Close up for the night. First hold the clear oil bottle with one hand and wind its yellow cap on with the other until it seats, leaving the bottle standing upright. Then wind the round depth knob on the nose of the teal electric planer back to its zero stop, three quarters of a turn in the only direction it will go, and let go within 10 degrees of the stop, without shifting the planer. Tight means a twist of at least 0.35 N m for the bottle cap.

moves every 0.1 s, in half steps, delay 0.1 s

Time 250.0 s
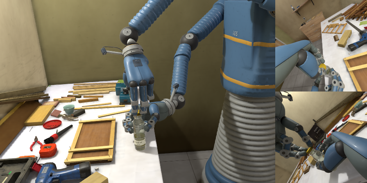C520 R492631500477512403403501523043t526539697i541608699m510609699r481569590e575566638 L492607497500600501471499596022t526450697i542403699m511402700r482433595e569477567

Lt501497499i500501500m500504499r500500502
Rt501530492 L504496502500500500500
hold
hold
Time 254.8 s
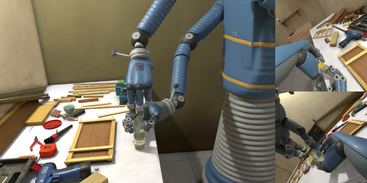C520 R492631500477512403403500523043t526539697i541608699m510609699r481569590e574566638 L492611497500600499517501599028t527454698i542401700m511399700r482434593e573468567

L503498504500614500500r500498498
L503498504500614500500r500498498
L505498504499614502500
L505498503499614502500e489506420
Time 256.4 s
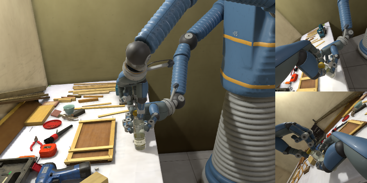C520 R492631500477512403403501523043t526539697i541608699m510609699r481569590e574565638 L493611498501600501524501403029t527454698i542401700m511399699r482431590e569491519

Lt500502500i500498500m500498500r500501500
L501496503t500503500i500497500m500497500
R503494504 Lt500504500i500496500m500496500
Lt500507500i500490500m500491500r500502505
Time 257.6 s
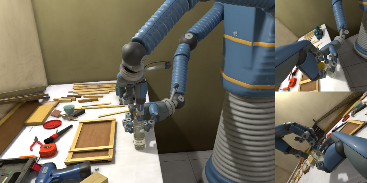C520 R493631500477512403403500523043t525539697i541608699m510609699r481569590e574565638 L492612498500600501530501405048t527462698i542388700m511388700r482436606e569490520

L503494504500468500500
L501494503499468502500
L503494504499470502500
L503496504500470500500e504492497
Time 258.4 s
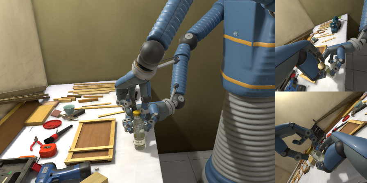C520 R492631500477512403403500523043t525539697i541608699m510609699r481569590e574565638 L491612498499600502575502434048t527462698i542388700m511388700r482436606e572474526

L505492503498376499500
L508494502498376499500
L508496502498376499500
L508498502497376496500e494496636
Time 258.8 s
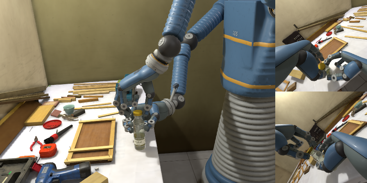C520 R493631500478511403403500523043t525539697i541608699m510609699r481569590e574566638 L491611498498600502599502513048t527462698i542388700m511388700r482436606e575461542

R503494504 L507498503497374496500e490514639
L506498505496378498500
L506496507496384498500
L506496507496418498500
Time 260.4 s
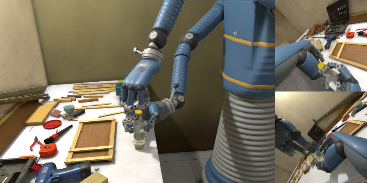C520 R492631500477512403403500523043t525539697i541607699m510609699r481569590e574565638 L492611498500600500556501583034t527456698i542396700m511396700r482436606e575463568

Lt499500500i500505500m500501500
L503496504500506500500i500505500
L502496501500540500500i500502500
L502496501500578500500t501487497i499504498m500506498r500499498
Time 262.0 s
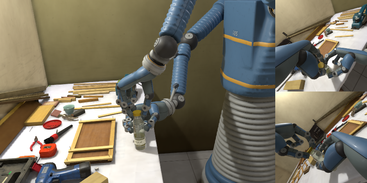C520 R492631500477512403403501523043t527539697i541608699m510608699r481569590e574565638 L492611498500600500589500454027t528453698i542401699m511399699r482432591e576466527

L503496504500538500500
R505494504 L503496504500538500500
L503496504500540500500
L504496502500540500500
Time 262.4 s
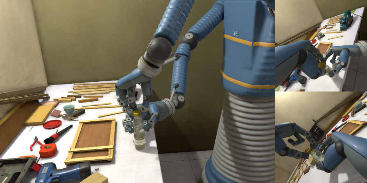C520 R492631500477512403403501523043t527539698i541608699m510608699r481569590e574565638 L492611498500600500576500435027t529453698i542400699m511400699r482432591e574471524

L504496502500534500500t499469490r500499499
L504496502500524500500
L503496504502518501500
Rt501531492 L503496504500514500500t495469490i497516495m500512495
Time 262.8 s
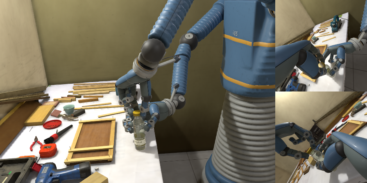C520 R492631500476512404403500524043t527538698i541607699m510608698r481569590e574565638 L492611498500600500564500423026t532452698i542400699m510401699r482431590e573475522

L503494504500514500500
L501494503500514500500t493470490
L501496503500512500500
Rm500489497
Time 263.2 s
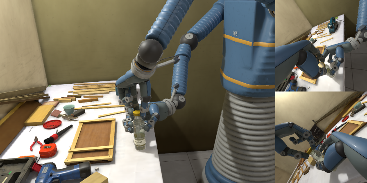C520 R492631500476512404403500524043t527538698i541606699m510607698r481569590e574566638 L492611498500600500558500419026t532452698i541400700m510401699r482431590e572477521

L503496504
Lt491470490i498517495
hold
hold
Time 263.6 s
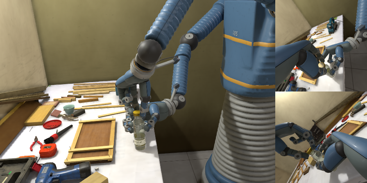C520 R492631500476512404403501524043t527538698i541606699m511607698r481569590e574566638 L492611498500600500558500419026t532452698i542400700m510401699r482431590e572478521

hold
L503494504500514500500t490470490i498516495
L504494502500522500500
L504496502500522500500
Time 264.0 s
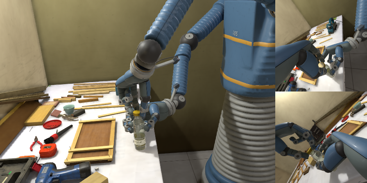C520 R492631500476512404403501525043t527538698i541606699m511607698r481569590e574566638 L492611498500600500553500415025t532452698i542400700m510401699r482431590e572479520

Lt488470490
hold
hold
Rt500525494i499491498m500492498 Lt494479493i498512496m501509496
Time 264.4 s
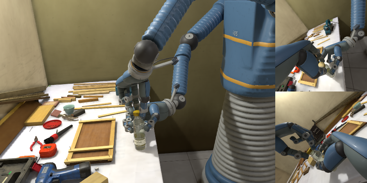C520 R492631500475512404403500525043t527537698i541606699m511607698r481569590e575566638 L493611498500600500551500414025t532452698i542400700m510401699r482431590e571480520

Rt500508498i500497499m500497499 Lt496493498i499504499m500503499
Rt500499500i500501500m500501500 Lt500501500i500499500m500499500
Rt500498500i500502500m500502500 Lt498502500i500498500m500497500
Rt500498500i500503500m500503500 L501496503t498503500i500497500m500496500
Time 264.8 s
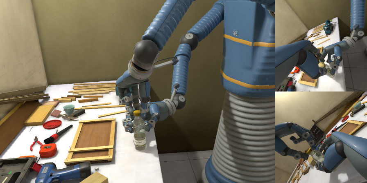C520 R492631500476512404403501524048t527534698i541608699m511608698r481569590e574565638 L493611498500600500550500413030t534454698i542398700m510400699r482431590e571480520

Rt500497500i500504500m500504500 Lt498503500i500496500m500496500
Rt500490499i500514500m500514501r501497507 Lt496510500i500489500m500488500r500503507
Rt500490500i500516501m500514502r500498508 Lt494511500m501490501r500502508
Rt500493500i500511501r500499509 Lt495507500i499494500r500502508
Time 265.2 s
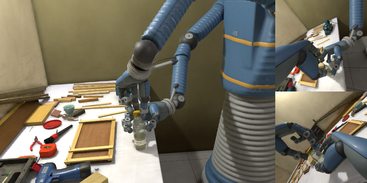C520 R493631500477512403403500523069t527526698i541621699m511621699r481566596e574565638 L492611498500600500549500413049t530463698i542388700m510389699r482434595e571481520

Rt500498500r500499509 Lt497500500r500501509
Rr501498507 Lr500502508
Rm500501500r501498505 Lr500501506
R504494506 L503494504
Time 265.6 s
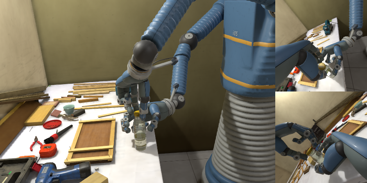C520 R493631500477512403403500523075t527524698i541625700m511624700r482565605e574565638 L492611498500600500549500413051t527464698i541387700m511387700r482435605e571481520

R507494514r500500501 L503488504499496502500
R509494528 L503478504499490502500r500500501
R513494552 L503462504500482500500
R517494572 L503448504500474500500
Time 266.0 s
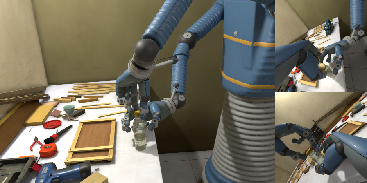C520 R493631504477512404403500524075t527524698i541625700m511625700r482564606e570564642 L492609498500600500553500415051t527464698i541387700m511387700r482435606e572477521

R520496584 L501440503500470500500
R522496585 L503440504500470500500e514462509
R519496568 L504450502500476500500
R515496549 L504464502500484500500
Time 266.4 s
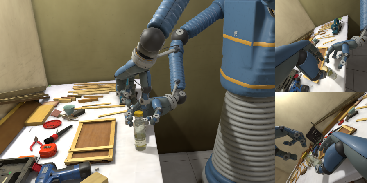C520 R497631519476513404403500524075t527524698i541625700m511625700r482564606e561559655 L492599498500600500568501427051t527464698i541387700m511387700r482435607e576467524

R510496527 L502478501500492500500
hold
hold
hold
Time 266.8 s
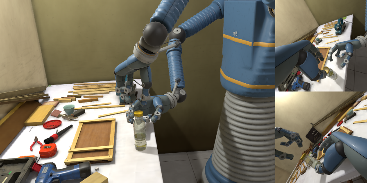C520 R498631521477512403403500523075t527524698i541625700m511625700r482564606e560559658 L492598498500600501570501429051t527464698i541387700m511387700r482435607e577465525

L503496504
hold
hold
L503494504
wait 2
Ri500502500m500499499 L503496504
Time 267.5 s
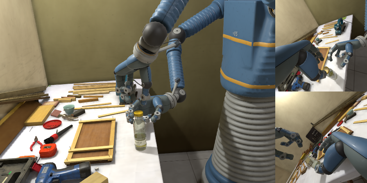C520 R497631521477512403403500523075t527524698i541625700m511625700r482564606e560559658 L492597498500600501570501428051t527464698i541387700m511387700r482435607e577465525

Rt499490502i497513502m499483492
Rt500477502i493522502m498459469
Rt500465499i489533498m499450439
Rt501474498i491527496m500469441
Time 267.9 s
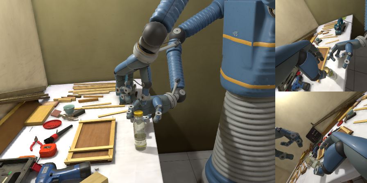C520 R498631521477512403403500523089t526501700i534650702m509582664r482564606e560559658 L492597498500600501570501428051t527464698i541387700m511387700r482435607e577465525

Rt500482497i492517496m502487461
Rt500492498i496506498m501498482
Rm501498490
Rm500500495
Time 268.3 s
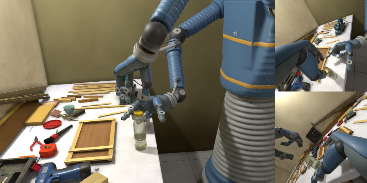C520 R497631521477512403403500523110t526482696i527666698m511570622r482564606e560559658 L492597498500600501570501428051t527464698i541387700m511387700r482435607e577465525

Rm500500498
R500492509503500499500t500508502i499492502
R499484522506502496500t500512502i500489502 L504494500497500501500
R491472542514504493500t500511501i500489501 L509492500496502503500
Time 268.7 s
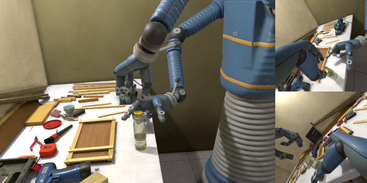C520 R497630522477513404403501523099t526490698i526658700m511570620r482564606e559557659 L492598498500600500570500428051t527464698i541387700m511387700r482435607e577465525

R487458565522506490500t500512500i500488500 L512488499496504505500
R483444585530506488500t500510500i500488500 L516488499497508505500
R479434601536508484500t500512500i500488500 L518486495497510507500
R478430609540508481500t500512500i500488500 L520484494497512507500
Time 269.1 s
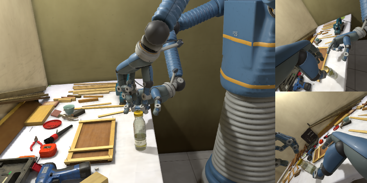C520 R494624535473530408404504529077t526504698i527643700m511570620r482564606e550539670 L494596497497600498567501426051t527464698i541387700m511387700r482435607e578462525

R479428612542508480500t500511500i500488500e468336560 L526482492494512508500
R479428612542508480500t500510500i500488500 L529480489493514510500
R476428612542508480500t500510500i500488500 L530478488492514512500
R476428612544508481500t500509500i500488500 L532478488492516512500
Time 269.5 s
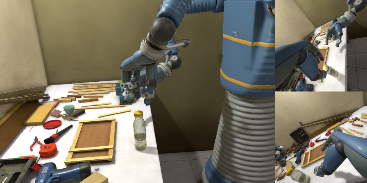C520 R490613555473554420407507536055t526517698i527627700m511570620r482564606e546510680 L498594495490599495561502421051t527464698i541387700m511387700r482435607e582457523

R476430612544508481500t500510500i500488500 L532478488493516510500
R475438614545510479500t500509500i501488500 L532478488493518510500
R473446613545510479500t500510500i500495500 L532478488493518510500
R473460613545510479500t500510500i500495500 L532478488492518512500
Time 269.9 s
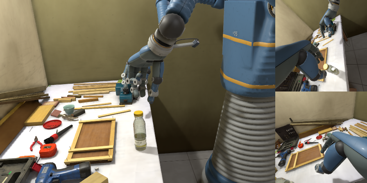C520 R486605575477575438410508543037t526529698i527614700m511570620r482564606e550482683 L503590492482598492552503415051t527464698i541387700m511387700r482435607e586452521

R473472615545510479500t500499500i500498500e535410481 L532480488492516512500
R472484617545510479500t500506499i501489499m500500498r500500498 L532478488493516510500
R472494617544510481500t500505500i500498500m500501500r499500500 L532478488493516510500
R472500617544510481500t501511499i501493499m500500499r500500499 L529478489493516510500
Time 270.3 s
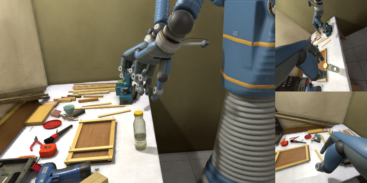C520 R481603596484590460414507550027t526536698i528608699m511570619r482564605e556468682 L507587490474596490543502410051t527464698i541387700m511387700r482435607e590448518

R473504615544510481500t502519496i502485496m500500495r500501496 L529480489493516510500
R474508618544510481500t500500501i499503500m500500501r500500501 L528482491494516508500
R472512622544510481500t499494501 L526484492494514508500
R472518622539508483500i498511502 L523486493497512507500
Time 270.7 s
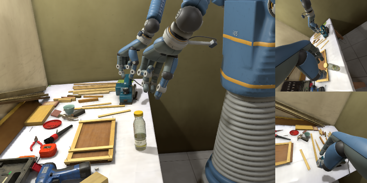C520 R476605617493599484417503556021t527542698i528608699m511570619r481564606e557466681 L512584488467594489534501406051t527464698i541387700m511387700r482435607e594444515

R475524614530506488500 L519486493497508505500
R481528597521504492500 L513488495498506504500
R488524574512504497500 L510492498497504501500
R492514545507502499500 L509492500497504501500
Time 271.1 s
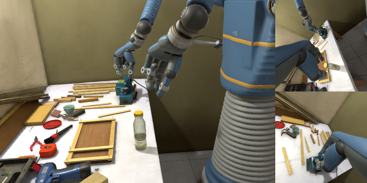C520 R473610635500600498419501559025t526539698i528610699m511570620r481564606e555470683 L513583486463592489530500405051t527464698i541387700m511387700r482435607e597442514

R497506525 Le493514490
hold
hold
hold
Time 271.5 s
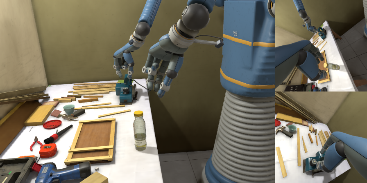C520 R472611637500600500419500559025t526539698i528610699m511570620r481564606e554471684 L514583486463592489529500404051t527464698i541387700m511387700r482435607e598442513

L501496503
hold
hold
R502498501
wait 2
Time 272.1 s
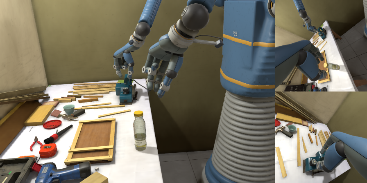C520 R472611637500600500419500559025t526539698i528610699m511570620r481564606e554471684 L514583486463592489529500404051t527464698i541387700m511387700r482435607e598442513

hold
R503510504
R503526504
R503552504
R503572504
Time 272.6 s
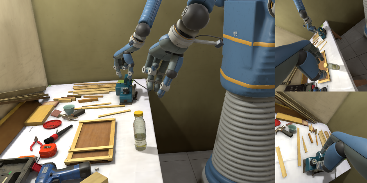C520 R472615637500600500419500559025t526539698i528610699m511570620r481564606e553474683 L514583486463592489529500404051t527464698i541387700m511387700r482435607e598442513

R503582504
R503580504
R503564504
R504546502
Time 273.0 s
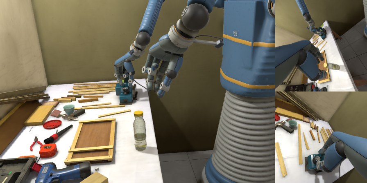C520 R472629638501600500419501559026t526539698i528610699m511570620r481564606e550483680 L514583486463592489529500404051t527464698i541387700m511387700r482435607e598442513

R501522503
R504508502
hold
Rt500504500i500497500
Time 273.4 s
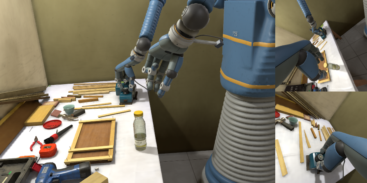C520 R472632638500600500419500559026t526539698i528610699m511570620r481564606e550486679 L514583486463592489529500404051t527464698i541387700m511387700r482435607e598442513

Rt500505500
Rt500505500i500496500
Rt500504500i500496500
Rt500503500i500496500
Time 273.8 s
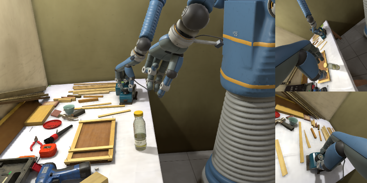C520 R472632638500600500419500559019t526544698i528607700m511570620r481564606e550486679 L514583486463592489529500404051t527464698i541387700m511387700r482435607e598442513

Rt500503500i500496500
Rt500498500i501496500
Rt500503499m500500499r500500499
Rt501508498i501493498m500499495r500500496
Rt501513497i501489497r500500495
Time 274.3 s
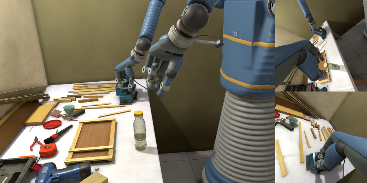C520 R472632638500600500419500559015t527545697i529603700m511570618r481564605e550486679 L514583486463592489529500404051t527464698i541387700m511387700r482435607e598442513

R501498503499498502500m500499495r500500495
R501498503499486502500i502489497m500500495r500500495
R501496503500472500500m500500495r500501495
R501496503500452500500m500500495r500501496
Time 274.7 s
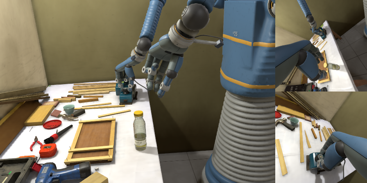C520 R472632638500600500415500553014t527546697i529603700m511570611r481565598e550485680 L514583486463592489529500404051t527464698i541387700m511387700r482435607e598442513

R501496503500438500500i501489497m500500495r500501496
R501496503498430499500m500500495r500501496
R501496503498426499500m500500495r500501496
R501498503498426499500
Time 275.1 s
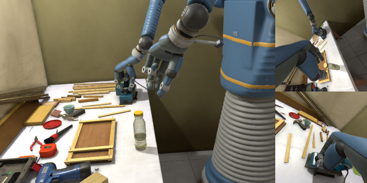C520 R472632638500600501401500516014t527546697i528603699m511570605r481566593e550480689 L514583486463592489529500404051t527464698i541387700m511387700r482435607e598442513

R504498502497426501500m500502497r500502498
R504498502497426501500
R504498502497428501500
R504498502497438501500
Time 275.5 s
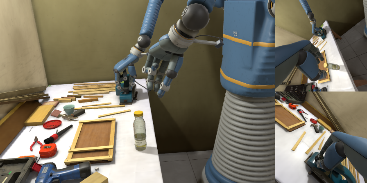C520 R471632638500600501404500471015t527546697i528603699m511571602r481568591e550480700 L514583486463592489529500404051t527464698i541387700m511387700r482435607e598442513

R504498502498452499500t500509498i501492498r500501499
Rt500503499i500497499r500500499
Rt500499500i500501500r500499500
R504498502497502501500t500497500i500501500r500499501
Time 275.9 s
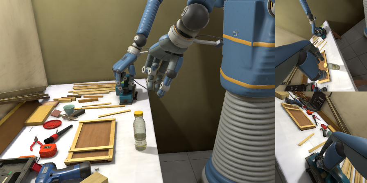C520 R472632638500600501412501452016t527546697i528604700m511572602r481568590e550481704 L514583486463592489529500404051t527464698i541387700m511387700r482435607e598442513

R504498502497506501500t500496500i500502500
R503498504497518501500i500503500e495510487
R503496504500536500500t500498500e497504470
R503496504500560500500t500499500m500499504r500499504
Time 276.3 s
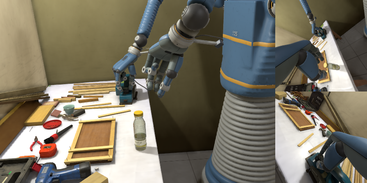C520 R471632637500600499408500460021t526542697i528608700m511572602r481568591e550481705 L514583486463592489529500404051t527464698i541387700m511387700r482435607e598442513

R503498504500576500500t500498500i499501500m500499509r500498508
R503500504500586500500t500498501i499502500m500500509r500497510
R505500503503590499500m500501507r500499509
R507500503503592499500m499502506r500499507
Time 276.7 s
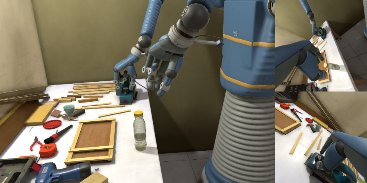C520 R471632638500600498401500515025t526540698i527610700m511571612r481565603e550481694 L514583486463592488529500404051t527464698i541387700m511387700r482435607e598442513

R507498503504588500500t500504500i500496500m499499508r500500505
R508498502504576500500t500506500
R506498501503560499500t500506500i501495500m500499504
R506496501503538499500t500505500i501495500
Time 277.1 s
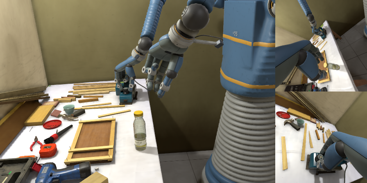C520 R472632638499600499415500553018t526544698i528607700m511570619r481565607e550484681 L514583486463592489529500404051t527464698i541387700m511387700r482435607e598442513

Rt500499500i500495500
Ri500495500
R501498503t501504499i500497499r500500499
Rt501510498i501493498m500500496r500500496
